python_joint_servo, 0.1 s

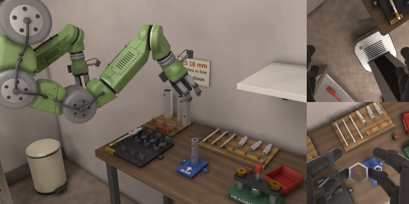R joints 13 -19 67 81 35 -118 137, 554 -330 270, 51 -21 -84, -38 -93 0, 46, tips 18 -31 147, 18 31 147, -18 21 146, -18 -19 146. L joints -13 -50 91 78 72 -155 142, 375 107 215, 3 -10 -99, -50 -86 7, 126, tips 18 74 147, 18 -74 147, -18 -74 147, -18 74 147. Torso joints 777. Base. Camera -153 -905 603, 63 68 -37, 73 -69 -4
right.servo_j([0.228, -0.336, 1.174, 1.408, 0.605, -2.056, 2.387])
right.gripper.move(0.046)
right.move_thumb(0.018, -0.031, 0.147)
right.move_index(0.018, 0.031, 0.147)
right.move_middle(-0.018, 0.021, 0.146)
right.move_ring(-0.018, -0.019, 0.146)
left.servo_j([-0.221, -0.876, 1.586, 1.360, 1.258, -2.706, 2.471])
left.gripper.move(0.126)
left.move_thumb(0.018, 0.074, 0.147)
left.move_index(0.018, -0.074, 0.147)
left.move_middle(-0.018, -0.074, 0.147)
left.move_ring(-0.018, 0.074, 0.147)
torso.move(0.777)
base.move(0.000, 0.000, 0.000)

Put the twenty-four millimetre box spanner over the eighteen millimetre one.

right.servo_j([0.339, -0.351, 1.189, 1.413, 0.650, -2.059, 2.327])
right.gripper.move(0.045)
right.move_middle(-0.018, 0.008, 0.141)
right.move_ring(-0.018, -0.006, 0.141)
left.servo_j([-0.221, -0.877, 1.585, 1.361, 1.257, -2.706, 2.471])
